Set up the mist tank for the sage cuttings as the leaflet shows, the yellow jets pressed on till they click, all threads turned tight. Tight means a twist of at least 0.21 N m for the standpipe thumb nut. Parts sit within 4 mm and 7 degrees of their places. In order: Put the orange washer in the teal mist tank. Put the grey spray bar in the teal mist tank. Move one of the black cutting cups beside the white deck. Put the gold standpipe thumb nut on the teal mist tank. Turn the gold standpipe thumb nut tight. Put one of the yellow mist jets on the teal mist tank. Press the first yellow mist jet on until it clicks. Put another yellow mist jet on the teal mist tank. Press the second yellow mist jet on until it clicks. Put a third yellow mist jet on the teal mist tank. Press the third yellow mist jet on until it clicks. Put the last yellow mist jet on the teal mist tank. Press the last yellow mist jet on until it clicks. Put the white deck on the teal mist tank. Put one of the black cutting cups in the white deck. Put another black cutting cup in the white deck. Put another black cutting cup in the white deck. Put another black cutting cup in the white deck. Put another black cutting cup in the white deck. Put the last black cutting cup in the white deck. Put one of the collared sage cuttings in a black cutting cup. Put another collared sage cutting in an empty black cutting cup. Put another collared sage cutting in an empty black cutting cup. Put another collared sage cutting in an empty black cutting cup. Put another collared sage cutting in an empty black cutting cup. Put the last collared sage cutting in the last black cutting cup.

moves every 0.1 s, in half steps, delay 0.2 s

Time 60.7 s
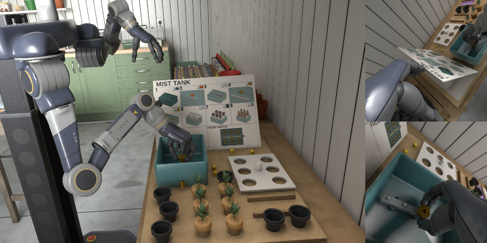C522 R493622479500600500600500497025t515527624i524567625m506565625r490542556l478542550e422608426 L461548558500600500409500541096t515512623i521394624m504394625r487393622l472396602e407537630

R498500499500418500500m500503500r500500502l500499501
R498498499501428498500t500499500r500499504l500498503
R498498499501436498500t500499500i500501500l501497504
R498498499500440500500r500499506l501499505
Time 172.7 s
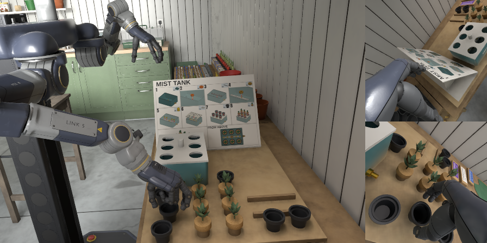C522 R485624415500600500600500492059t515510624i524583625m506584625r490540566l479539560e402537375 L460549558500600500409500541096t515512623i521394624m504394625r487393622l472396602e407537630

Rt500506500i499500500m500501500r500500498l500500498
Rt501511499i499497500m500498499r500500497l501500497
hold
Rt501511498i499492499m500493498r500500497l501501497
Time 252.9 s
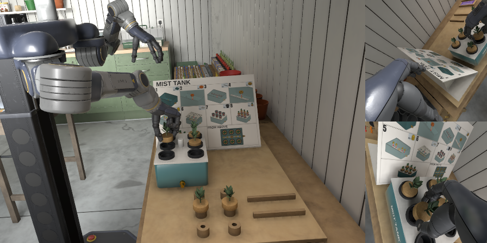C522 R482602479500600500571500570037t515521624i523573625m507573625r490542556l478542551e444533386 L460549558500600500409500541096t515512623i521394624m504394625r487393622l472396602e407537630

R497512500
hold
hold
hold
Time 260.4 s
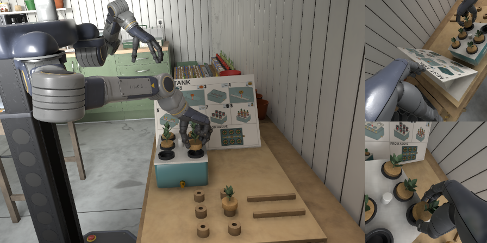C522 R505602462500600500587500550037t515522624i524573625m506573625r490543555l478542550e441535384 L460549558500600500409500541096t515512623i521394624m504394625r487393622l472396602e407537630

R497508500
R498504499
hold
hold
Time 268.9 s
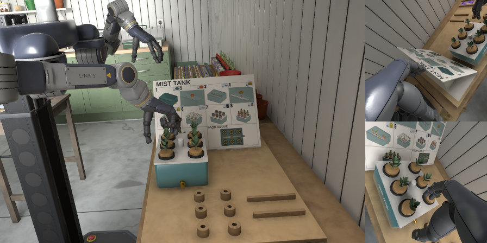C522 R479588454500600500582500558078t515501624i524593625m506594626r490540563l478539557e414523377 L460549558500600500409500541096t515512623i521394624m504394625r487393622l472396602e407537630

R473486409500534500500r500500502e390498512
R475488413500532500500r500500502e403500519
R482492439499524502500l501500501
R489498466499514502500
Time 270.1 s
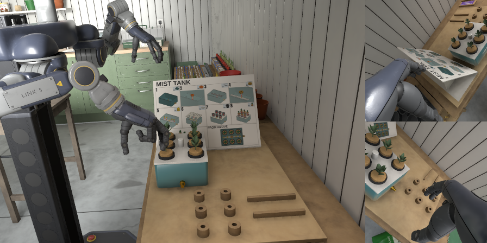C522 R471583423501600501598499518080t515499624i524594625m506594625r490540566l479539560e378544379 L460549558500600500409500541096t515512623i521394624m504394625r487393622l472396602e407537630

Re502508501
hold
hold
hold
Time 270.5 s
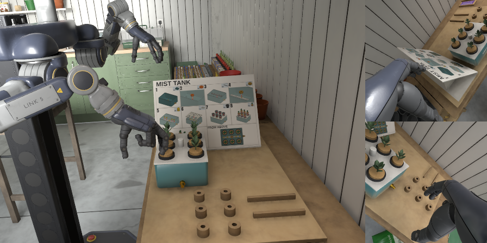C522 R471585422500600500599500517080t515499624i524594625m506594625r490540566l479539560e378555381 L460549558500600500409500541096t515512623i521394624m504394625r487393622l472396602e407537630

hold
hold
hold
hold
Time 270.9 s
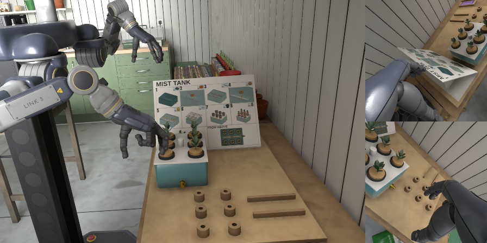C522 R471585422500600500599500517080t515499624i524594625m506594625r490540566l479539560e379555381 L460549558500600500409500541096t515512623i521394624m504394625r487393622l472396602e407537630

hold
hold
hold
hold
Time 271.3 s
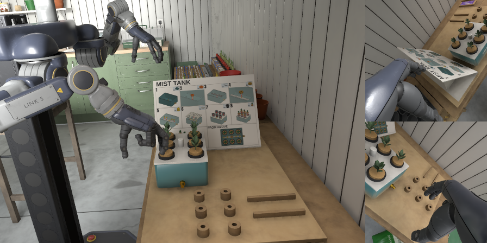C522 R471585422500600500599500517080t515499624i524594625m506594625r490540566l479539560e379555381 L460549558500600500409500541096t515512623i521394624m504394625r487393622l472396602e407537630

done
